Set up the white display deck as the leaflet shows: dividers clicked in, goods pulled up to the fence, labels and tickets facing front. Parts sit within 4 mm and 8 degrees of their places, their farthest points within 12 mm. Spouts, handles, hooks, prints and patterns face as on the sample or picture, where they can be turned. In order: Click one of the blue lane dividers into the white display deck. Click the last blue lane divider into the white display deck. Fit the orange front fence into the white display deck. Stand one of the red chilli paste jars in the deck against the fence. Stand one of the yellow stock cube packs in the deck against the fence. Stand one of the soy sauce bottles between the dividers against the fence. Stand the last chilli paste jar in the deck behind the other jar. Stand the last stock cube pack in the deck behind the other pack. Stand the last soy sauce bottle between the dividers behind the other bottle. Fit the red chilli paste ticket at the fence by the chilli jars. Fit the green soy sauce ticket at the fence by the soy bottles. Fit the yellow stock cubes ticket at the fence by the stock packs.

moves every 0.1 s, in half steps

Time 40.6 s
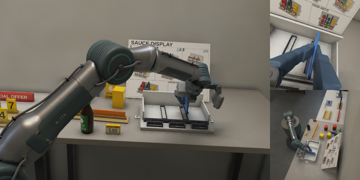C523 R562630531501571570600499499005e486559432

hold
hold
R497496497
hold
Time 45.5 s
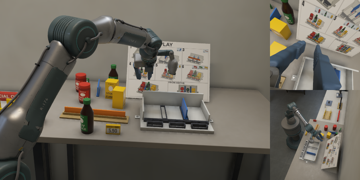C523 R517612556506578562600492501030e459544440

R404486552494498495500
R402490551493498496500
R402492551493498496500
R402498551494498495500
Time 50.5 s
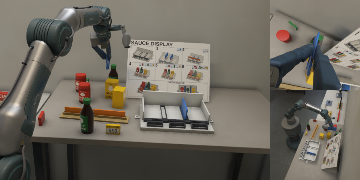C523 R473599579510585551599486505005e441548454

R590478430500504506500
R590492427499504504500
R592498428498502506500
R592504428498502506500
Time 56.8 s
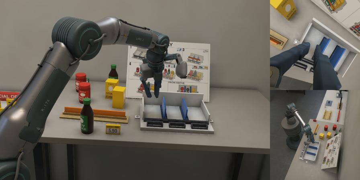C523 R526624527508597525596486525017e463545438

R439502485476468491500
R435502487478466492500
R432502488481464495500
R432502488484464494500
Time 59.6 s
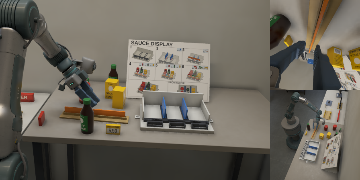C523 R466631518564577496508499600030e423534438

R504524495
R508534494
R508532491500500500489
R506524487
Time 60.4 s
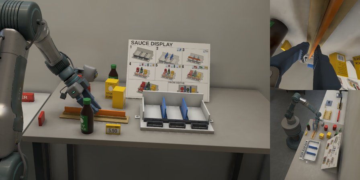C523 R468640516563577496508499600019e423536440

R500498497500500500481
hold
hold
hold
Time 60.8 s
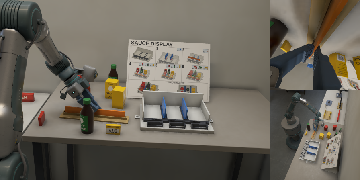C523 R468640516564577496507499600005e423536441

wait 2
R503476497
R508454496
R525430495
R546422492
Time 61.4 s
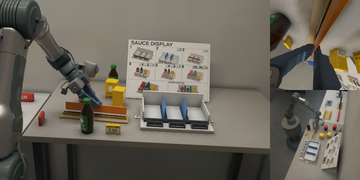C523 R470633515563577496508499600005e424534437

R573422491500498500500
R592434486
R605450486501498498500
R611464486500498497500
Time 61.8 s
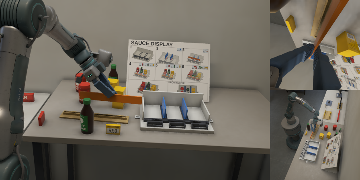C523 R487620514563578496507499600005e430531431

R614474486500496497500
R617482485
R618490484501498498500
R618498484501498498500
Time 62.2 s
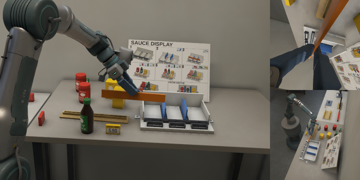C523 R507616512563577497505500600005e438532430

R618504484501496498500
R617510485
R615520487
R612528487501498498500
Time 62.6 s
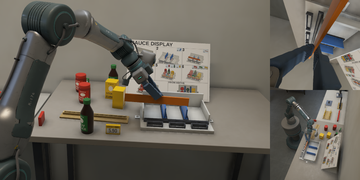C523 R534619509563577499503499600005e448536433

R600536487501496498500
R584540487
R556542492
R532538496
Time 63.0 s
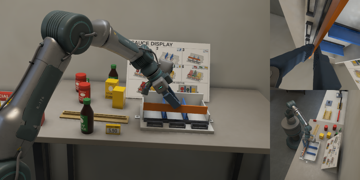C523 R552627507563577500502499600005e458541436

R513524497
hold
hold
hold
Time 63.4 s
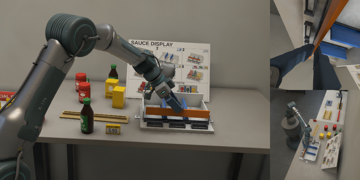C523 R553630507564577500501499600005e459543437

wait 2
R497498497
hold
R498498499
hold
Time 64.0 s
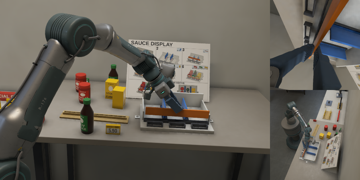C523 R553630507564577500501499600005e459543437

hold
hold
R497506497500498500500
R497516497500498497500
R498520499
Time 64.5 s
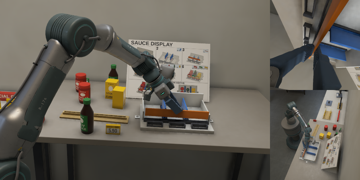C523 R553632507564577500501499600005e459543438

R500518500
R500516497
R500516497
R500518497
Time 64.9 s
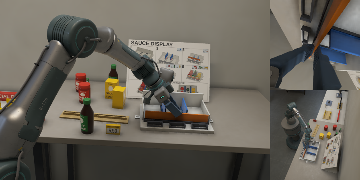C523 R553635507564577501501499600005e460544439

R500522497
R498520499
R498520499
R498518499
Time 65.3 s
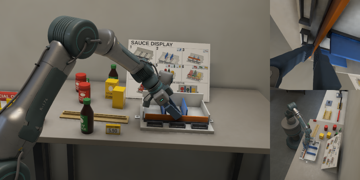C523 R553638507566576501500499600005e460545440

hold
hold
R498506499
R498500499500500503511
R498498499
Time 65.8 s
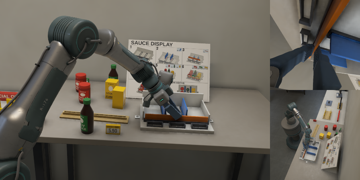C523 R553638507565576500500500600005e460545439

hold
R498496496502502501500
R498496499
R499496502
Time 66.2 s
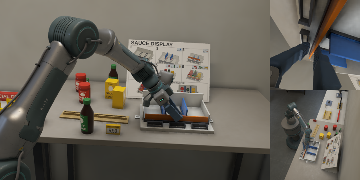C523 R553638507564576500500499600017e460545439

R499496504
hold
hold
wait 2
R498476499
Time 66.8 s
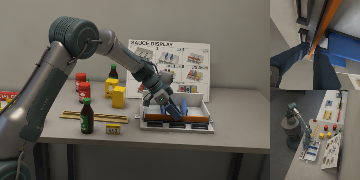C523 R553638508564576500501499600017e460545440

R496454502
R484428510500496500500
R468422520500494500500
R442430538500490500500
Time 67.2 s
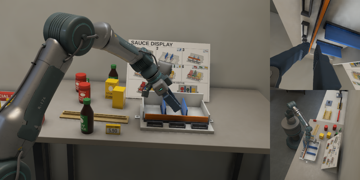C523 R550626510564576502498499600017e457541437

R421446554500486500540
R408462564500482500540
R406472565500482500540
R405480564500482500540
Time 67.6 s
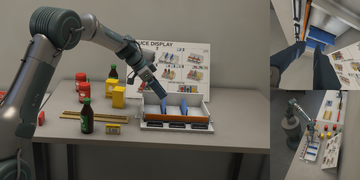C523 R533618522564576509487499599041e448538438

R404482565502482501538
R402486567502482501500
R402488567502482501500
R402492567500482500500
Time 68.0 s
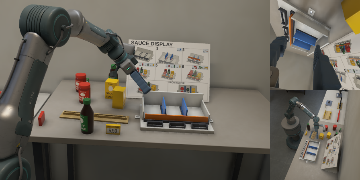C523 R513616536562576516475499597079e441538440

R404492565500482500500
R404492565500482500500
R402492567502482501500
R402494567502480501500
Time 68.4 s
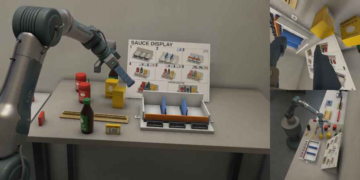C523 R494614550560576524464500593079e434540445

R402496567500480503500
R402494567502482501500
R402496567502482501500
R401498566500482500500
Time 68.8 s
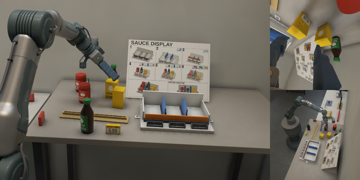C523 R474614564556577531452499588079e428543451

R404498565500480500500
R402500567502480501500
R402500567502482501500
R401502566502482501500
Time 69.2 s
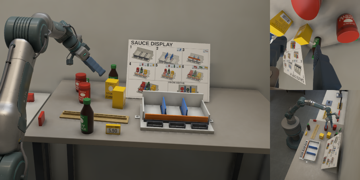C523 R455615577552577538441499581079e421550459

R404504565500482500500
R410508560500482500500
R419512553502484501500
R439514538502488501500
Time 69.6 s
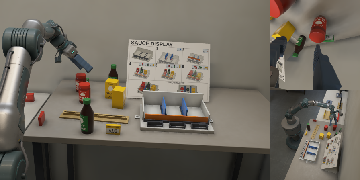C523 R438616589547577542433500575079e414560467

R461514525502492501500
R480510512
hold
hold
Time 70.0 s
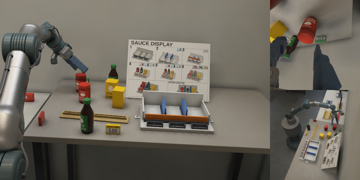C523 R431619594545577545430499571079e412564470

hold
hold
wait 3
R501496496
hold
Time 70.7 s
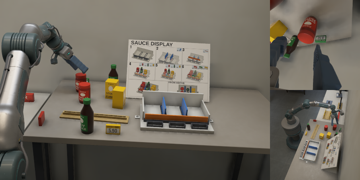C523 R431619594545577545430499571079e412563470

hold
hold
R500514497
R503532500
R506548500
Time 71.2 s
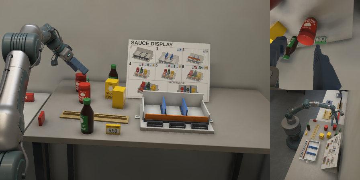C523 R431622594545577545430499571079e413564470

R510546498501500498489
R509536495
R509520492
R505508494
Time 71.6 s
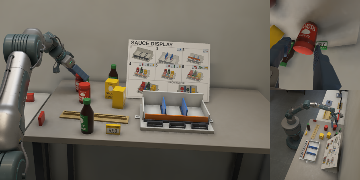C523 R433630594545577545430499571068e413564471

hold
hold
R500496497500500500480
hold
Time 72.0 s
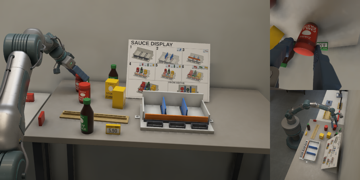C523 R434631594545577545430499571055e413564471

hold
hold
hold
R500496497500500500490
hold
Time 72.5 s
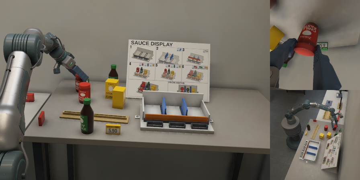C523 R434631594545577545430499571055e414564471

hold
R501476496
R504454493500498500500
R513426485500496500500
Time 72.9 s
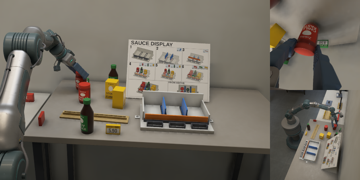C523 R434626593545577545429499571055e414563470

R525414474500496500500
R543410461500492500500
R558418449500490500500
R571428440500488500500
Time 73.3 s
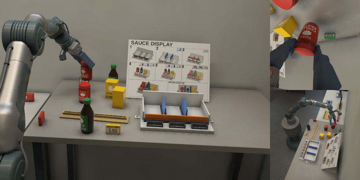C523 R444610586542577548425499566055e418552461

R576442434500488500500
R582456430500486500500
R584464427498486499500
R586472426498486499500
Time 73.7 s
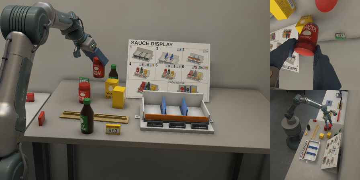C523 R460602572537577553419499559055e426539446

R586478426498486499500
R586484426500486500500
R586488426499486502500
R587494424497486500500
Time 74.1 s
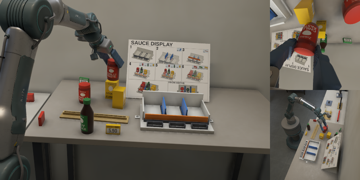C523 R478599558531577556413498550055e432532433

R587498424498486499500
R586500426498486499500
R586502426500484500500
R586508426498484499500
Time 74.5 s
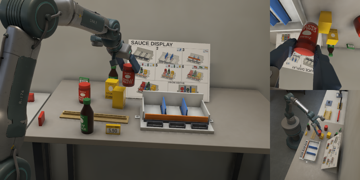C523 R495600544525577559409498540055e438529423

R586512426500486497500
R584518427498486499500
R582522428498486499500
R576526434498486499500
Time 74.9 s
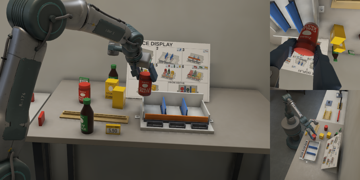C523 R513605530519577561405499531055e444528418

R564530442498488499500
R546534458498492499500
R527532473
R512518486501498498500
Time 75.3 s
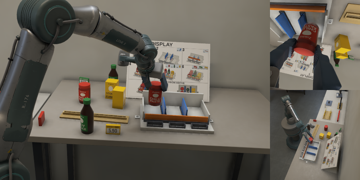C523 R521611523516577562404499527055e449530417

hold
hold
hold
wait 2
R498514499
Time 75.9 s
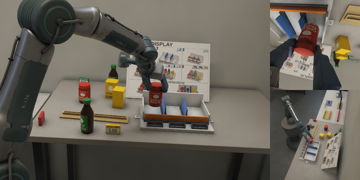C523 R521612522516576562403499526055e449530417

R498532499
R498552496
R501556490
R499548489
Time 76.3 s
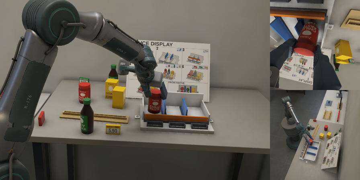C523 R521622522516576562403499526055e452531419

R499532492
R500516494
R500510494
hold
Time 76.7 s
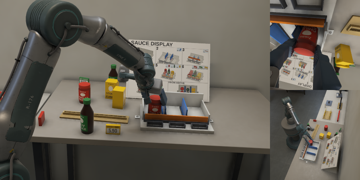C523 R521627521516576562403499526055e453532420

hold
hold
R498498499500498500511
hold
R496496499500500500500
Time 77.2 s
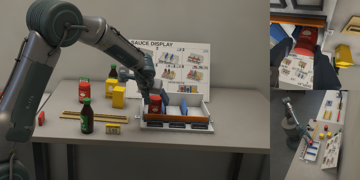C523 R521627521516576563403499525066e453532421

R491496498
hold
hold
hold
